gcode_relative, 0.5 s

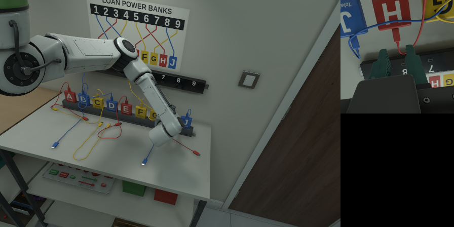R 795 -287 1009, 97 2 -25, -2 100 -1, 27. Base. Camera 53 -379 1549, 81 10 -58, 21 -97 13

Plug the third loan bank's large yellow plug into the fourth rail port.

G91 G1 X-58.4 Y69.3 Z19.7 A-19.3 B8.8 C19.7 S26.7
